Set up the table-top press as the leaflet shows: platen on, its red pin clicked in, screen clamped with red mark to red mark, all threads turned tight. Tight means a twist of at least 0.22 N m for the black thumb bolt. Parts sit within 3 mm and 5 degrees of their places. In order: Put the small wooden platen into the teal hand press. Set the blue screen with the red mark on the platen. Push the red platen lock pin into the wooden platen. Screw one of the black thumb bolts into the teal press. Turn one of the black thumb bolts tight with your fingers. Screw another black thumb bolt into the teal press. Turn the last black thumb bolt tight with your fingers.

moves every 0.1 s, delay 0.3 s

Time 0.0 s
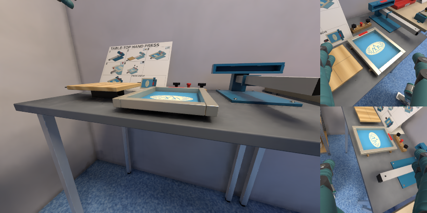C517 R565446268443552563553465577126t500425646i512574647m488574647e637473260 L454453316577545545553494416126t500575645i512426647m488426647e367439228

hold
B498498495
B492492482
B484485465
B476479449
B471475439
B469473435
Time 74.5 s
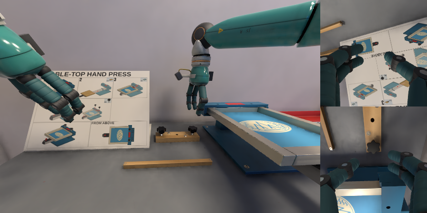C517 R533530347499600500493500600047t500468645i512531647m488532646e584478292 L448519306509588546405494529034t500526645i512475646m488475646e375480249

R499531500
R500525500
R501518500
R500509500
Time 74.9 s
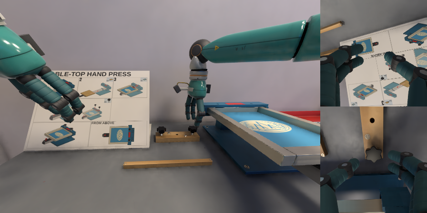C517 R533545347500600500493500600047t500468645i512531647m488532646e583485292 L448519306509588546405494529034t500526645i512475646m488475646e375480249

hold
hold
hold
R500501499
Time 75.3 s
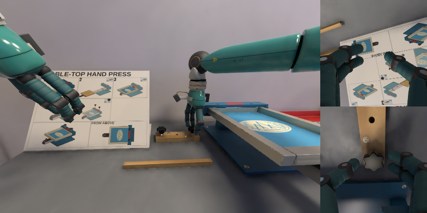C517 R533549347500600500493500600047t500468645i512531647m488532646e582487292 L448518306509588546405494529034t500526645i512475646m488475646e375480249

R499502499t500504500i500496500m500496500
Ri500495500
Rt500504500m500496500
Rt500504500i500495500m500496500
Rt500504500i500495500m500496500
Rt500504500i500495500m500496500
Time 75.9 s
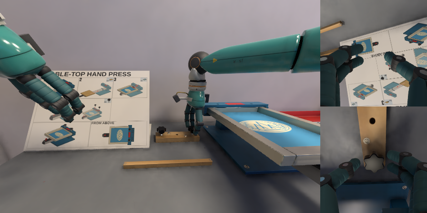C517 R532550347500600500493500600041t500471645i512528646m488529646e582488292 L448519306509588546405494529034t500526645i512475646m488475646e375480249

Rt500504500i500495500m500496500
Rt500504500i500495500m500496500
Rt500499500i500501500m500496500
Rt500499500i500501500m500496501
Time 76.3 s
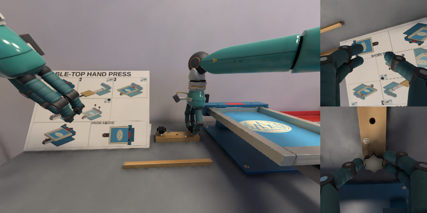C517 R532550347500600500493500600032t500475645i512523647m488525646e582488292 L448519306509588546405494529034t500526645i512475646m488475646e375480249

Rt500512496i500491497m500493498
Rt500524491i500482494m500486495
R500498500t500521492i500484495m500487495
R500487500i500484495m500486495
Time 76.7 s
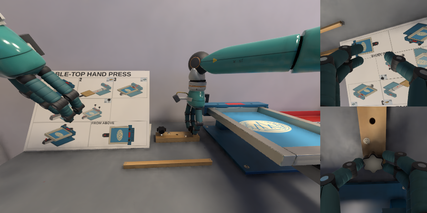C517 R532550347500600500493500600030t500475645i512522647m488522647e582488292 L448519306509588546405494529034t500526645i512475646m488475646e375480249

R500473500t500521492i500482494m500484494
R500462500t500521491
R500455500t500522491m500483494
R500447501i500481493m500483493
